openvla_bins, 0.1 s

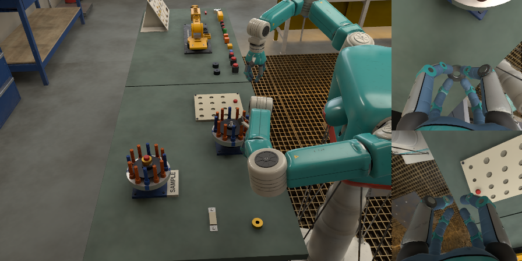R 248 -224 1414, 3 79 62, -43 -55 72, 21, tips 0 -17 123, 17 0 123, 0 17 123, -17 0 123. L 209 94 1187, 1 78 62, 20 -61 77, 21, tips 0 16 122, 18 0 122, 0 -18 122, -19 0 122. Base. Camera 890, -2 -78 -62

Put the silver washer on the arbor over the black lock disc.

127 128 128 128 128 128 42 128 128 128 128 128 128 128 128 128 128 128 128 128 122 123 128 128 128 12 128 128 128 128 128 128 128 128 128 128 128 128 126 128 127
